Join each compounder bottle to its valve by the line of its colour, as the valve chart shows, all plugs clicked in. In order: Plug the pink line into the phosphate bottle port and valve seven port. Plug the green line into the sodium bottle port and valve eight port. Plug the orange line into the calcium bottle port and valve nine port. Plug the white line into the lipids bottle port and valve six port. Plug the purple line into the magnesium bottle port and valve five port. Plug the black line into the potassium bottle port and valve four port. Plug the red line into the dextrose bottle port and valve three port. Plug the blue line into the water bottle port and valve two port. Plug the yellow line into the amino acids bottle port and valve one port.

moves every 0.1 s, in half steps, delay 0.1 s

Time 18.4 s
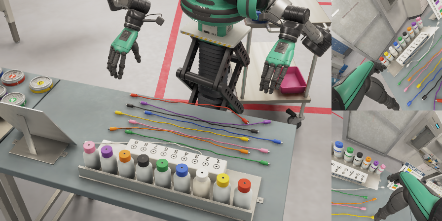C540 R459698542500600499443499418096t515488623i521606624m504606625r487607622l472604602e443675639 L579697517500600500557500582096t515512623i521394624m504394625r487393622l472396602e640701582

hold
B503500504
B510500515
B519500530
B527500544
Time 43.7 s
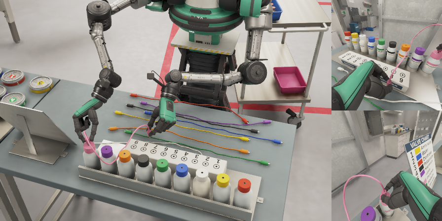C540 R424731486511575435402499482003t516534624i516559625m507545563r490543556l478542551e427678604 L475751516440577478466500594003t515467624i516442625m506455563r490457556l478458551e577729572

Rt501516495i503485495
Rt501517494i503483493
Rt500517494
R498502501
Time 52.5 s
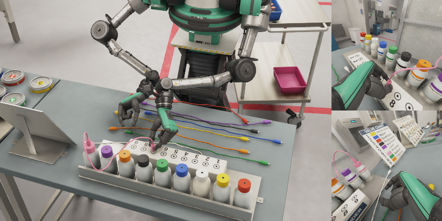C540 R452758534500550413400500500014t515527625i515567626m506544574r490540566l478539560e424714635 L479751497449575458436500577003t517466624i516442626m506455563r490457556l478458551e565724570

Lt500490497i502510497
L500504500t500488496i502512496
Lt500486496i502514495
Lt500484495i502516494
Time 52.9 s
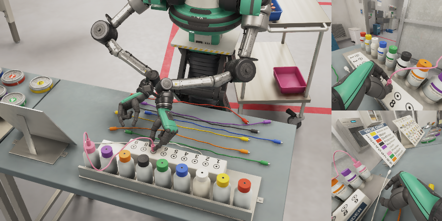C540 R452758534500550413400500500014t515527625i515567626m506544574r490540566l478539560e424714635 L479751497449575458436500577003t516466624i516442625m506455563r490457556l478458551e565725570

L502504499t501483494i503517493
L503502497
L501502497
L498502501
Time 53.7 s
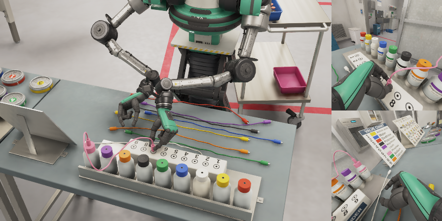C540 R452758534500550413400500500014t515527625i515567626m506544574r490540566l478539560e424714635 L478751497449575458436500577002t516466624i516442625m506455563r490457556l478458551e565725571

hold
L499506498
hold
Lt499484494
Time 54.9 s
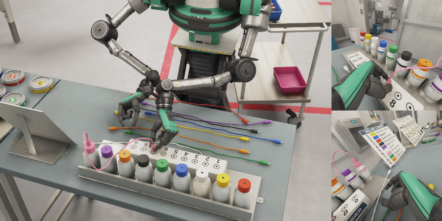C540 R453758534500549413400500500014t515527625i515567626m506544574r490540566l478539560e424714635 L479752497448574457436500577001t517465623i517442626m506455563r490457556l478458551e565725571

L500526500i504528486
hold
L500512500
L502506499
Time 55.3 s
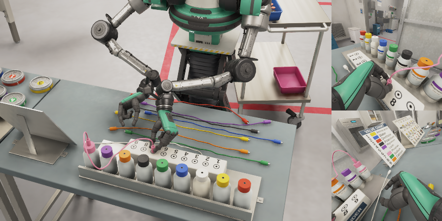C540 R453758534500549413400500500014t515527625i515567626m506544574r490540566l478539560e424714635 L479753497448574457436500577001t516465623i517442625m506455563r490457556l478458551e565725571

L501502497
L502498499
L502498499
Lt502476490i505525488
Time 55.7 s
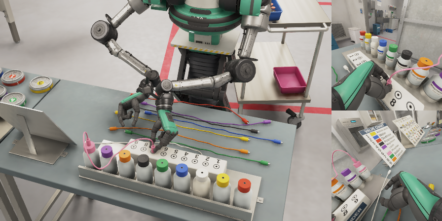C540 R452758534500550413400500500014t515527625i515567626m506544574r490540566l478539560e424714635 L479753497449575458436500577002t515465623i516443625m506455563r490457556l478458551e565725571

Lt501484495i503517494m500500499l500500499
Lt500489497i502512496
hold
L500498500t501487496
Lm500500501
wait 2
L500496500
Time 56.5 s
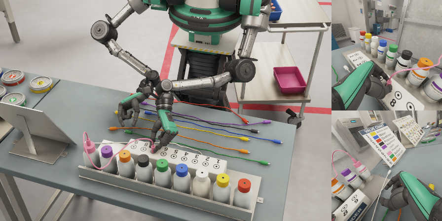C540 R452758534500550413400500500014t515527625i515567626m506544574r490540566l478539560e424714635 L479753497449575458436500577003t515466624i516442626m506455563r490457556l478458550e565725571

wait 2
Lt502489496i502511496
L503498501t501496499i501504499
Lt500501500i500499500
L506496504t500501500i500499500e509498495
L515490512t500502500i500498500
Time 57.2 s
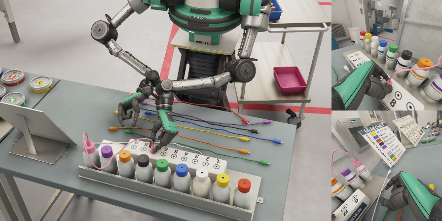C540 R452758534500550413400500500014t515527625i515567626m506544574r490540566l478539560e424714635 L479752497449575458436500577006t515468624i516441626m506455563r490457556l478458550e566725571

R502500499501498502500 L523486517t500502500i499498500
R502498499509494507500e501504504 L529488511503506490500t500505500i499493500m500500502r500501502l500501501
R502496499520490514500 L536488500503512478500t500505500i499492499m500502504r500502504l501503503
R501496497531484523500e497496497 L561488492505518465500m500501507r500503505l501501504
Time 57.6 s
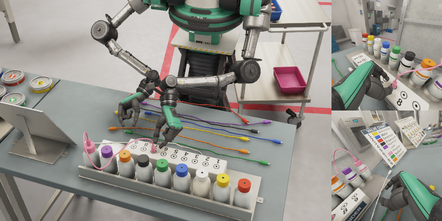C540 R453758534501555417400495496014t515527625i515567626m506544574r490540566l478539560e424714636 L485750499453579461440503580012t515472624i515435626m506455565r490458558l478460551e571726570

R501496496540480529500 L585486489508522455500i500497500m500500505r500501506l501501506
R502498495543478534500 L604488487510524450500m500500504e574480470
R503496497546476535500 L608490488510526450500m500500502r500500504l500501504e577476471
R505496496546476535500 L608494488508526451500m500500502l500500502e579474477
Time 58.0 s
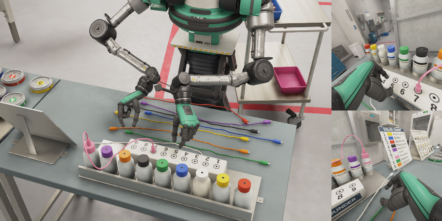C540 R453758534497577437405477477014t515527625i515567626m506544574r490540566l478539560e423711632 L505748497476593471457516589015t514474624i515432626m506456571r490459564l478461558e586722564

R505498496545476533500 L606498488508526449500m500500502r500500502l500500502
R504498494545478533500 L606500488509526448500m500500502
R502502495546478535500 L607504490509526448500m500500502r500500501
R504500494546476535500e511482458 L607506490509526448500m500500502
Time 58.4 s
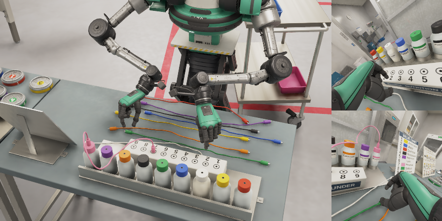C540 R453759534482593467420467450014t515527625i515567626m506544574r490540566l478539560e424708625 L532749495511597479486523596015t514474624i515432626m506456573r490460566l478461559e601717561

R505500496546476535500 L609510490507526449500
R507500495545476533500 L607512490508526451500e568464502
R507504495545476533500 L607518490510526450500e565464505
R504504494545476533500 L605522491509526448500e560466509
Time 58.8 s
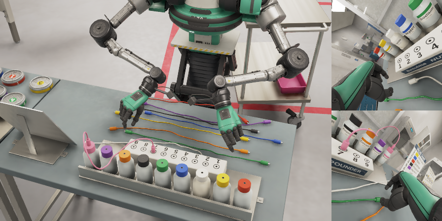C540 R454759534463593493438470427014t515527625i515567626m506544574r490540566l478539560e427704616 L555752493541589479512517598015t514474624i515432626m506457574r490460566l478461559e615710562

R505504496546478535500 L601526492507526449500
R506504498546478535500e527478450 L587530495508524451500
R508504497543476534500 L571532496508522455500
R505504496543476532500 L547530496506518464500
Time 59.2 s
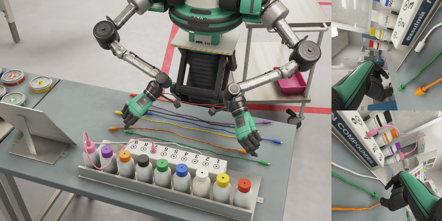C540 R454760534444582511455481413014t515527625i515567626m506544574r490540566l478539560e432701607 L571757492563574475530507595015t514474624i515432626m506457574r490460566l478461559e624705565

R503506497540480530500 L529528498503514473500
R501504497532484525500e524488471 L513518500501508485500
R502504499525488517500 L504512501501504491500
R502502499514492510500
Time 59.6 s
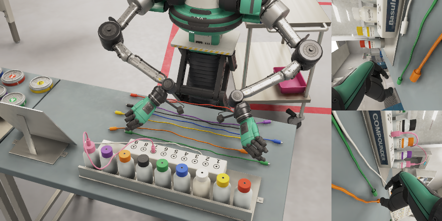C540 R454760534428566522468497405014t515527625i515567626m506544574r490540566l478539560e437699601 L576761491570565471538500593015t514474624i515432626m506457574r490460566l478461559e625706565

R503500501508496504500
R501500502503498501500
hold
hold
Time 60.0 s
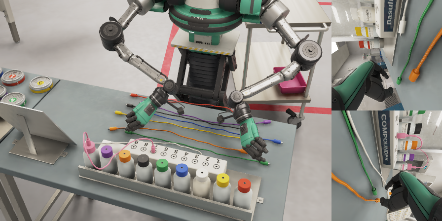C540 R454760534427564523470500405014t515527625i515567626m506544574r490540566l478539560e438699600 L576761491571565471538500593015t514474624i515432626m506457574r490460566l478461559e624706565

R494514500500502500500 L500516500500498500500
R492528501500504500500 L500532500500496500500
R494538500500504500500 L498540501500496500500
R498538501498504501500 L500536500500496500500
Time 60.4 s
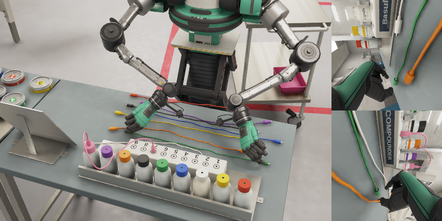C540 R453765534427564524468500405014t515527625i515567626m506544574r490540566l478539560e439701600 L576766491571565473536500593015t514474624i515432626m506457574r490460566l478461559e622708565

R500528500 L500526500
R501516502 L500514500
R500504500
hold
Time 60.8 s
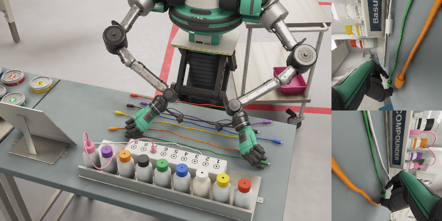C540 R453769534427564525467499406014t515526625i515567626m506544574r490540566l478539560e441703600 L576770491571565474535500594015t514474624i515432626m506457574r490460566l478461559e621710565

hold
R502500499500498500500t500507500i501494500 Lt501496500i500505500
R504500499500494500500 L500500500
Ri500493500 Li500506500
R501498502t500506500i500493500 Lt500497501i500506500
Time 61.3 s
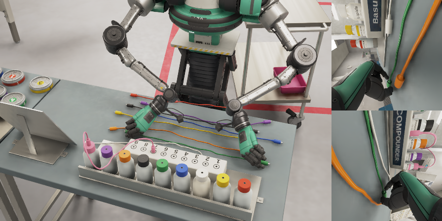C540 R454769534426564523469499405006t515533625i516562626m506544574r490540566l478539560e440703601 L576770491571565474535500594009t515471624i515437626m506457574r490460566l478461559e621710565

Rt500506500i500493500 Lt500497501i501506500
Rt501504499i501495499 Lt500496500i501506500
Rt501511496i502489496m500500498r500500498l501501498 Lt500494500i501506500
Rt502517493i503483493m501500497r500500497 L500500500t500495499i500505499
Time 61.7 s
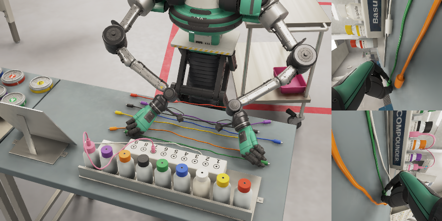C540 R454769534426564523469499405003t515534625i516559627m506544574r490540566l478539560e440703601 L576770491571565474535500594005t515468625i516441626m506456574r490460566l478461559e621710565

Rt502520492i503481492l501501497 Lt501489496i502511495m500500498r500500498l501500498
Rt502521492i504480492m500500497r500500497 Lt502485495i503514494m500500497r500500497
R502492499m500500497r500500497l500500498 L498492501t501491497i501509497m500500497l501499497
R504482499t502520493m500500497r500500497l500500498 L496482501t501491497i501509497m500500497r500500497
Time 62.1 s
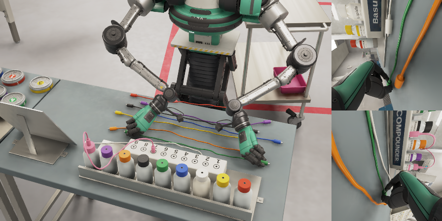C540 R453769534426563523469499405001t515535624i518558626m506544570r490540563l479540557e440703601 L576770491571565474535500594002t515467624i517443626m507456572r490460564l479461558e621710565

R506472498 L494468502t501492498m500500497r500500497l501500498
R507458495t506519493m500500497r500500497l500501498e494478494 L492458503m500500497r500500497l500500498e506482494
R508454497 L492454503m500500497r500500497l500500498
R508458497t508519493i497480491m500500497r500501497l500501498 L492458503t501491497i501508497m500500497l500500498
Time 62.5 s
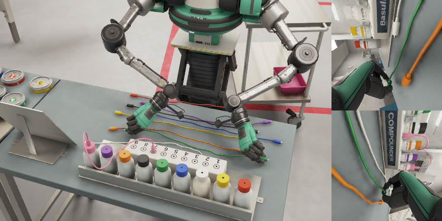C540 R455761534426564523470499405000t512536624i522558626m507544566r491540559l479541554e439699600 L574762492571565474535500594003t515468625i516443625m507456568r490460560l479460554e622707564

R504476501 L494474502m500500497r500499497l500499498
R502490499t509519493m500501497r499501498l500501498 L498490501
Rt506520493i504481493r499501499 Lt501491498m500500497l500499498
Lm500499498r500499499
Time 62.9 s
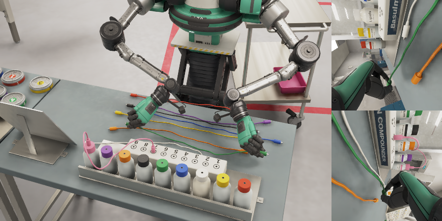C540 R456758534426564523469499405002t519535625i516558626m507545563r490541557l478542552e438698600 L573759492571565474535500594003t515467624i516443625m507456565r490459558l479459552e622706564

Rt500520493r500502499l500500499
Rt499519493i501479491
Lm500500499r499499499
hold
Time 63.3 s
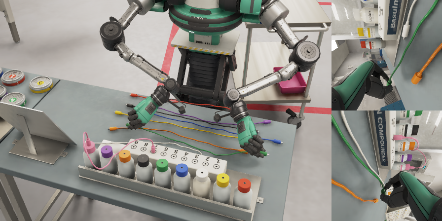C540 R456758533426564523469499405002t517536624i520559626m507545563r490543556l478542551e438698599 L574759492571565474535500594004t515467624i516443625m507455563r490458557l478459551e622706564

hold
Rt504519493
R502496499496502495500 L493494498500498506500
R501494497489506487500 L481484494498494518500
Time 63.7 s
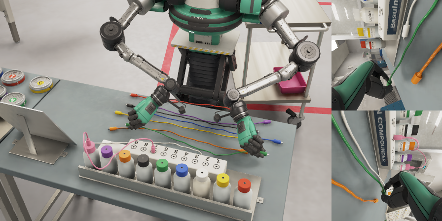C540 R456758533427565523469498405001t516536624i520559626m507545563r490543556l478542551e438698600 L573759492571566474534500594003t515467624i516443625m507455563r490458556l478459551e622706564

R504490492481512475500 L457466485496488531500
R507486489473516465500 L428448476497480546500
R511482488467518459500 L408436468496476554500
R511482488465520455500t505519493e472502529 L398432468494476557500
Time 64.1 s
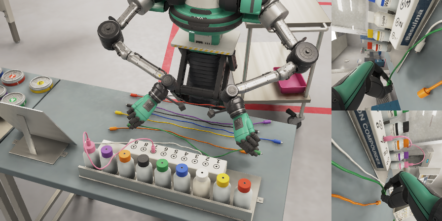C540 R458756531442580517460491409002t517536624i520559626m507545563r490543556l478542551e434699604 L562752488555581479523509597003t515467624i516442625m507455563r490458556l478459551e616707561

R512482487465520455500e474502528 L396434469494478557500t502489497i502510497
R516482486465520455500e476506529 L393436467494478557500t502487496i502512496
R516486486464520457500 L393442467494476557500t502486495i503514495
R516488486464520457500 L391444468494476557500t502484495i503516494e423500480
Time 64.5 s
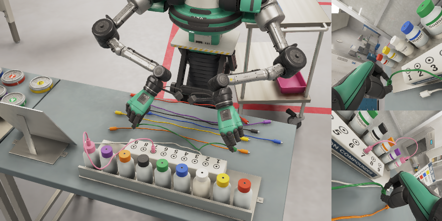C540 R462753528473596501444485419002t518535624i520559626m507545563r490543556l478542551e429700610 L539739482522596483501517599003t515467624i516442626m507455563r490458556l478459551e601709556

R514490487465520455500 L390450469494476555500t502483494i503518493e423496485
R514490487465520455500 L389454467492476556500t502482494i502519492l500499500
R512492485465520455500 L388462465493476558500
R509496482466520457500 L388472465494476557500t503482494
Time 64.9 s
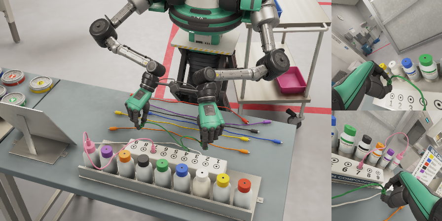C540 R466751523505597475426487434002t518535624i520559626m507545563r490543556l478542551e426704617 L512728474481596480474515595002t515466624i517443625m507455563r490457556l478458551e584708553

R504498482466520457500 L396484464494478555500
R500500483467518459500t505519493e491516535 L410498466493478553500
R497500486470516464500e492512530 L434512470493480547500
R497500491476512473500 L456518477494484536500
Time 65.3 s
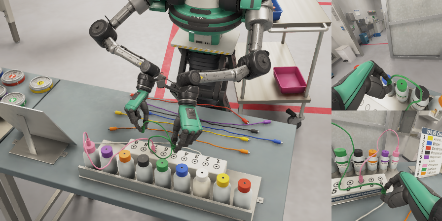C540 R467751519525585454417494445002t519535625i520559626m507545563r490543556l478542551e424708624 L493726467454584473457506590002t515466624i516443625m507455563r490457556l478458551e570708555

R499502496485508482500 L478520485495490523500
R499500498492506490500 L488514491498496513500
L496508495498498507500t503485495i502515494r500499499
R500500500497500499500 Lt502490497i501510496
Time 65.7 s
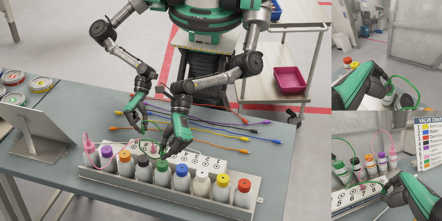C540 R467751518532577444413499450002t520535625i520558626m507545563r490543556l478542551e424710627 L488728464443576468451500587002t515466624i516443625m507455563r490457556l478458551e567709556

Lt502492498i501508497
R500500500500500500500
hold
hold
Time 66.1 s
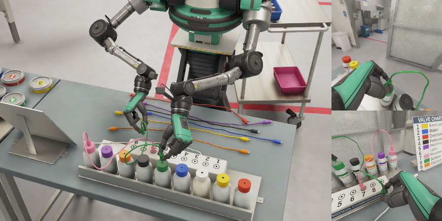C540 R467751518532576444413499450002t520535625i520558626m507545563r490543556l478542551e424710627 L487729464443575467451500587003t516467624i516442625m507455563r490457556l478458551e567709556

hold
hold
L501502502
L503506501
L502508499
